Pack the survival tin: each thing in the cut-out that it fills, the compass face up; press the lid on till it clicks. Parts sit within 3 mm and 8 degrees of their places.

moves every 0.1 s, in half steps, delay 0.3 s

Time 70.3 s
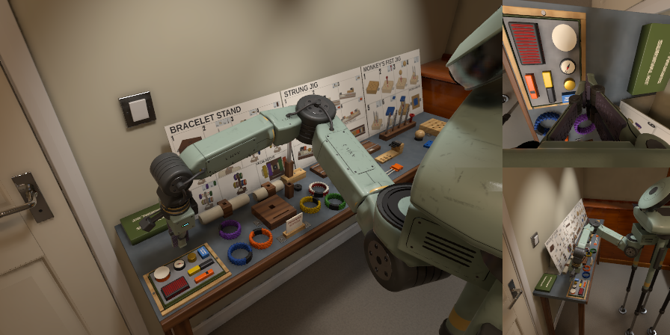C533 R444646393485596522444474579000e532582424

R439498567530500521500
R437500568532500523500
R442504564530498521500
R451512556526498520500
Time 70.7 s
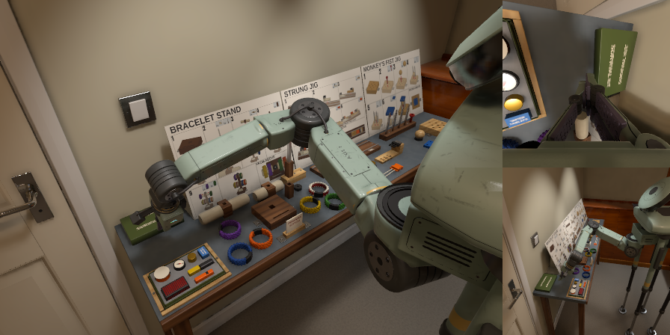C533 R431646408470586542451449570000e529582423

R470522533519500515500
R487530512512500510500
R496522501
hold
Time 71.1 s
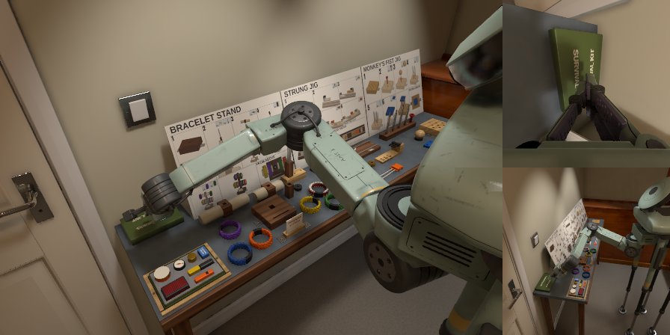C533 R419647422459570559460428557000e525584422

hold
hold
R501508499
R503516497
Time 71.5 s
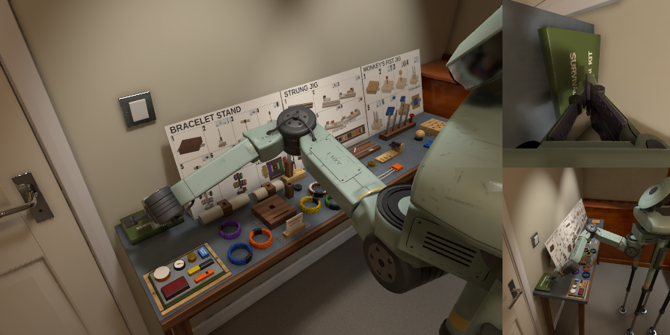C533 R417651423456565562463424553000e523587422

R501518499
R501514499
R506508492
R512504481
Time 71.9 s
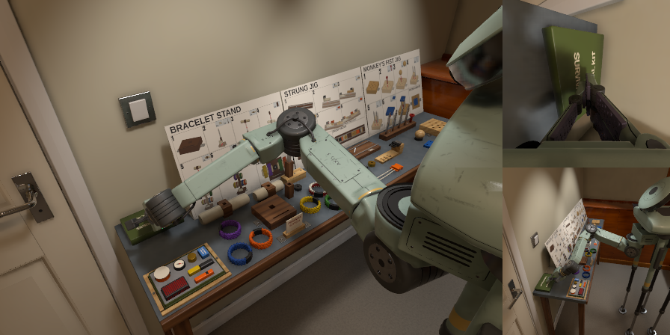C533 R417653423456565562463424553000e523588422

R520504471
R524504467
R521504470501500499500
R515504478
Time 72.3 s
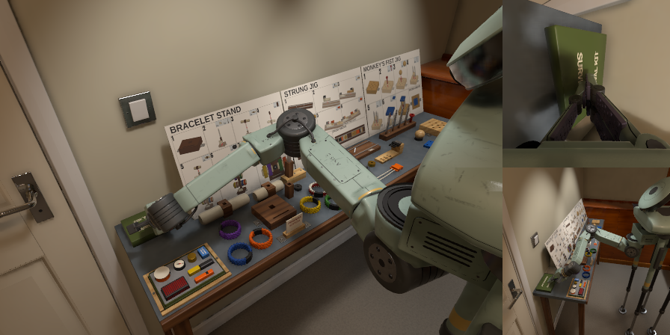C533 R420654420456564563463423553000e523588422

R509504486
hold
hold
hold
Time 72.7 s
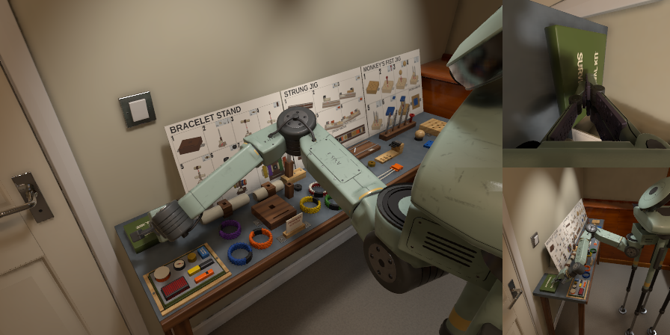C533 R423654415456563563463423552000e523587422

R501488499493500495510
R501476499485500489540
R500472503478500485540
R498476504474500480540
R495482507473500479540
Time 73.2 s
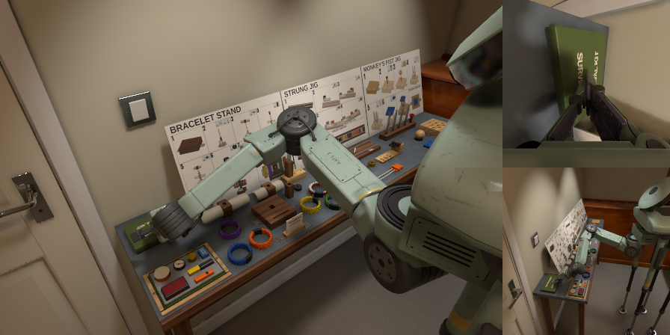C533 R423654414457565562462424553000e523587422

R492488510471500480540
R490494512471500480540
R488496514471500480540
R489502515471500480540
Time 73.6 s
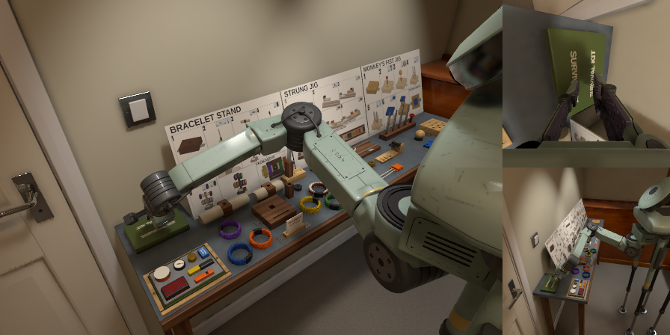C533 R423648415467581548453441566028e525585422

R489506515471500480540
R492512512473500479540
R494518505473500479540
R499520501471500480538
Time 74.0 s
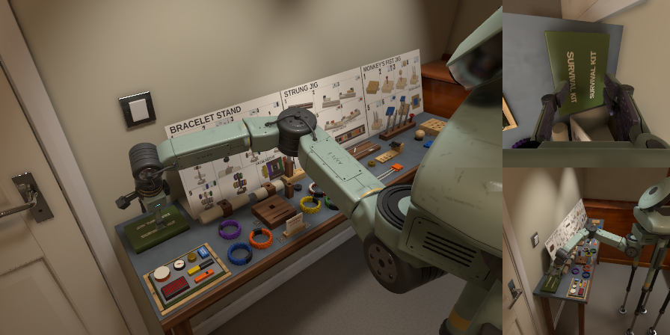C533 R421648418480594529446465576064e521588421

R500520500473500482500
R500514500485500489500
hold
hold
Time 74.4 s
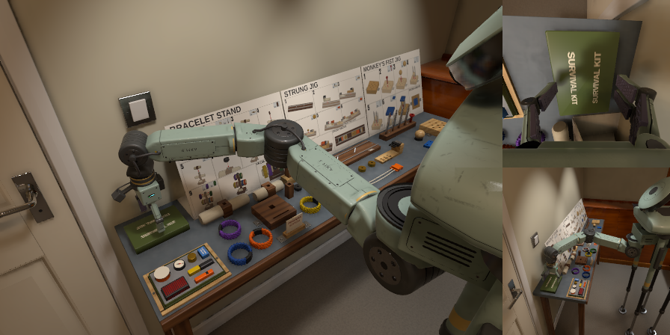C533 R420651420497600504442495581104e511596416

hold
R499520501
R499540501
R500544500
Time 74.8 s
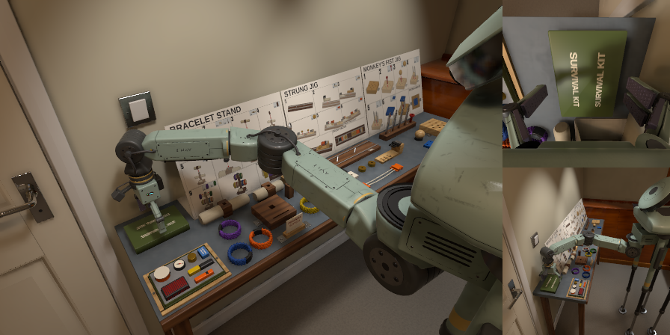C533 R420653420500600500442500581120e510596416

R500532500
R500516500
R500506500
hold
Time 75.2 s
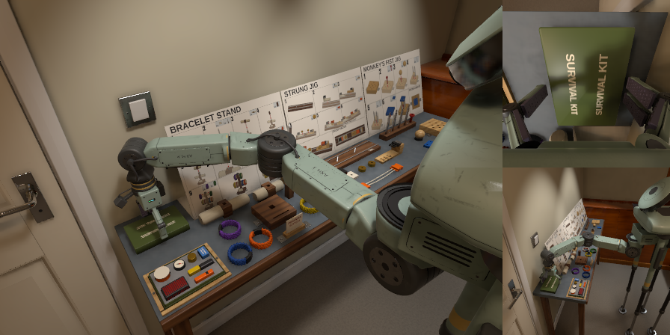C533 R419659420500600500442500582120e510599416

R500500500500500500485
hold
hold
R500502500
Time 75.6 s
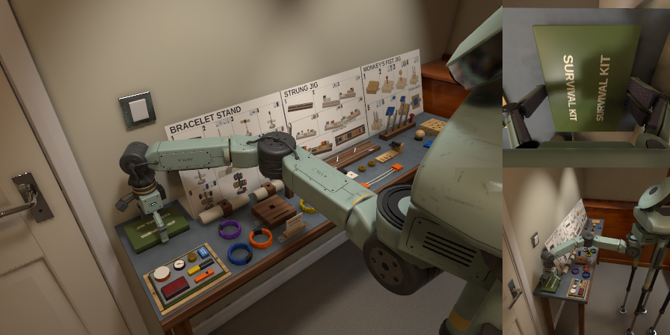C533 R419661420500600500442500582120e510601417

hold
hold
R500502500
hold
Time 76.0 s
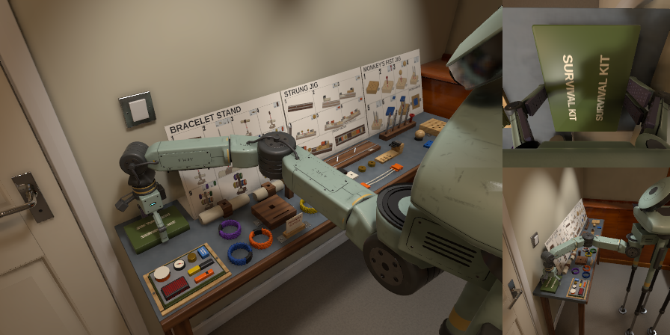C533 R419661420500600500442500582114e510601417

hold
R500476500
R504448496
R520436474
R538448447
R553470427
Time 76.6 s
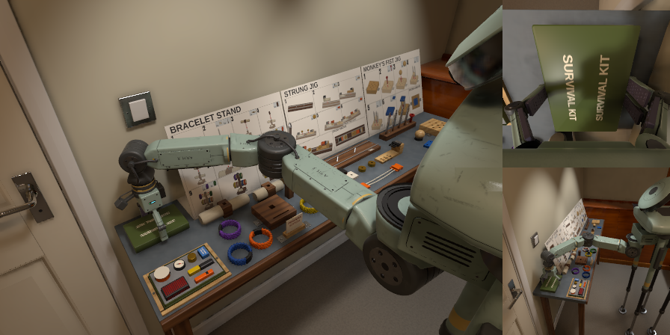C533 R419658420500600500442500582114e510600416

R562488416
R564498412
R565500411
R565500411
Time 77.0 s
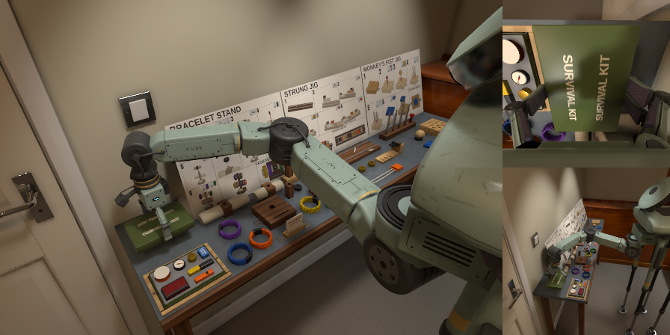C533 R428649407499600501442498582114e517593420

R564504412
R555512423
R542522440
R524530464
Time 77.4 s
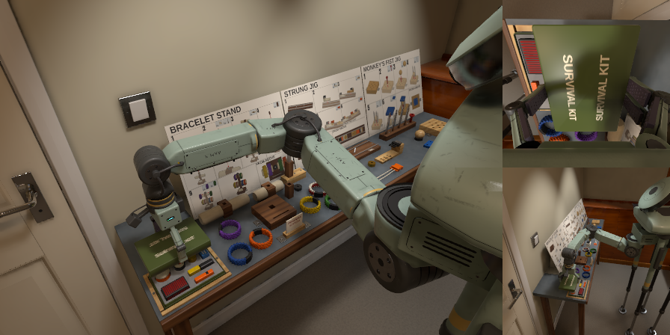C533 R442649388499600501442499582114e525590423

R509534486
R501522499
hold
hold
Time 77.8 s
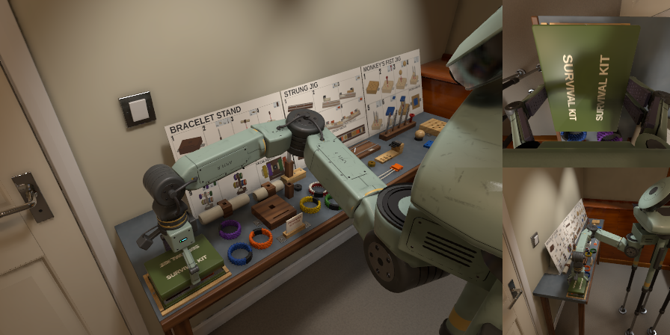C533 R450655377500600501442499582114e527591424

hold
R499502501
R500506500
R499510499
R499512499
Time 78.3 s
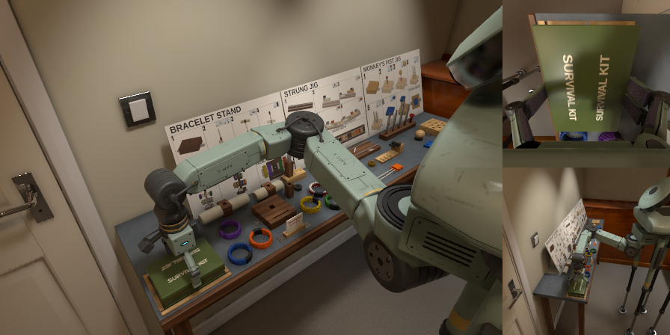C533 R450656378500600500442500582114e527591425

R500512500
R501512501
hold
R500504500
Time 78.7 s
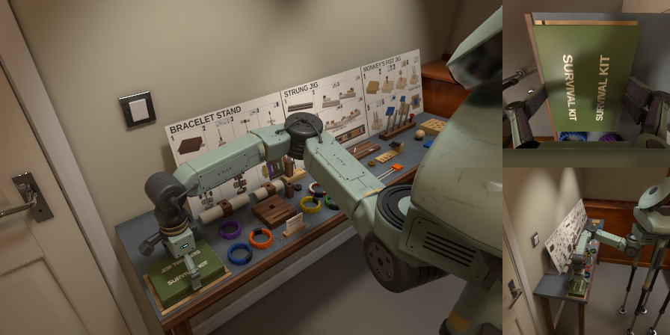C533 R449658377500600500442500582114e526592425

R500504500
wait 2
R500508500
R500514500
R500518500
R500520500
R500520500
hold
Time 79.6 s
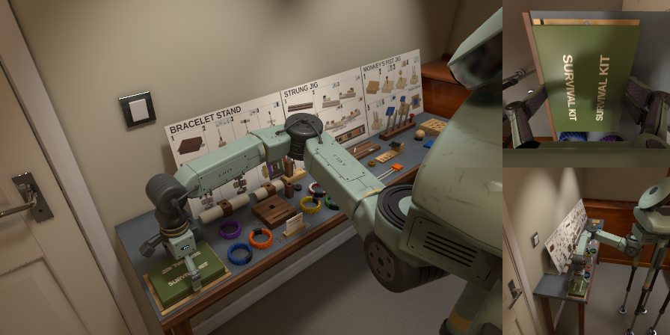C533 R450659377500600500442499582114e526593425

hold
R500502500
R500492500e501504501
R500490500
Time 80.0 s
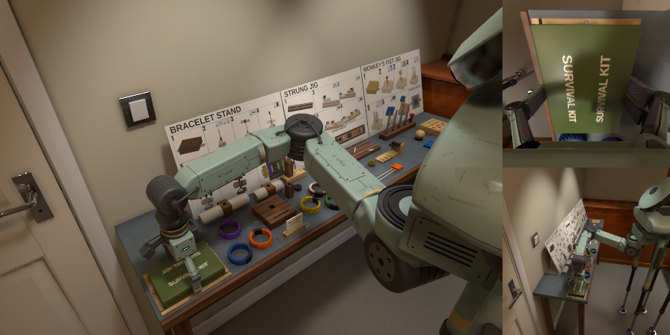C533 R449660377499600500442499581114e526593425

hold
hold
R500498500
hold
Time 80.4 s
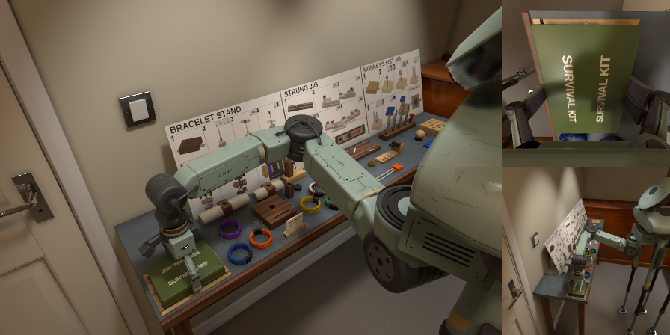C533 R450659378500600500442500582114e526594425

R500502500
R500508500500500500510
hold
hold
hold
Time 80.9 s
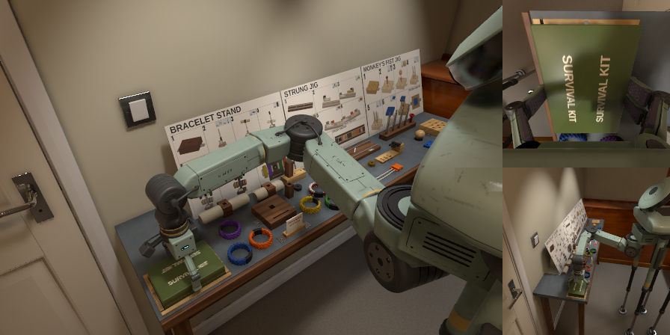C533 R449659377500600500442500582114e526594425

R500496500
R500472500
R500448500501500504500
R499446501505500517500
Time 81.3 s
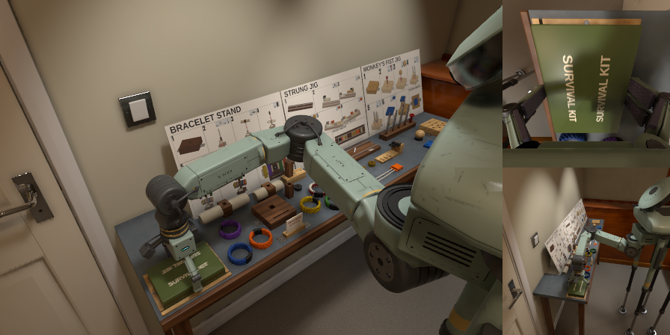C533 R450660377500600500442500582120e526594425

R499456501510500529500
R497464500510500534500
R497462500508500536500
R497462500510500534500
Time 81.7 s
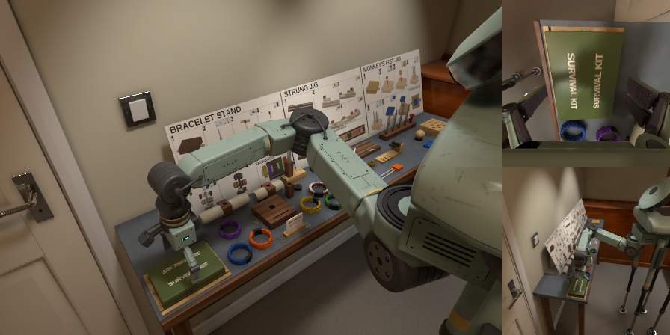C533 R449650378491600503442492581120e529589425

R497462500510500534500
R496462501510500534500
R497464503510500534500
R499462501510500537500
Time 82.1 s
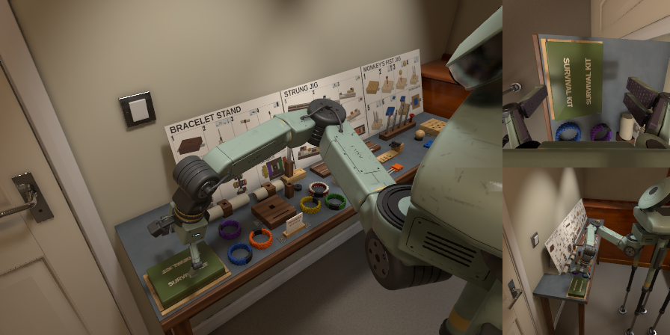C533 R449642378465593511447471580120e539585427

R497462500511500536500
R497464500510500534500
R499468501507500529500
R499480501505500517500
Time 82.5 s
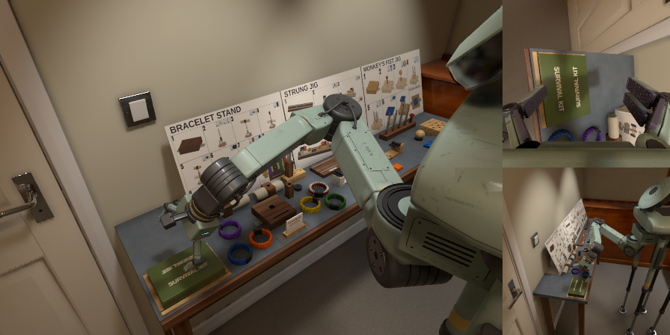C533 R448633378442579518458452577120e549583429

hold
hold
hold
hold
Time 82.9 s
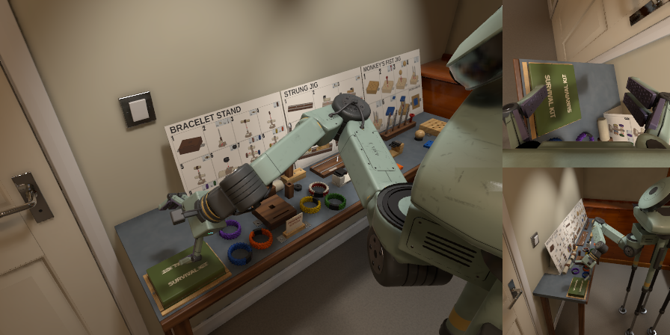C533 R448628378429567522467441574120e554583430

hold
hold
hold
hold
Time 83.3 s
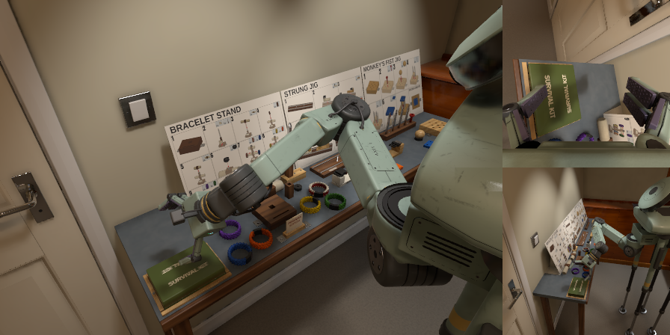C533 R448628378429567522467441574120e554584430

hold
hold
hold
hold
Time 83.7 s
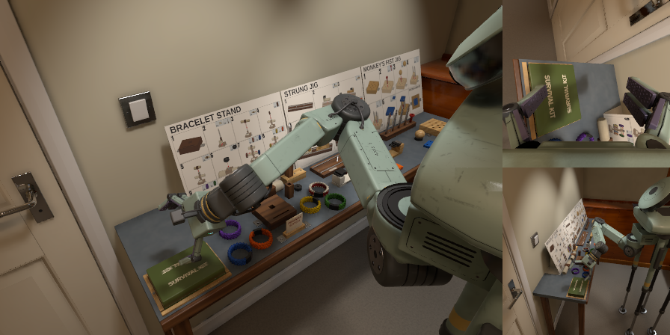C533 R448628378429567522467441574120e554584430

done
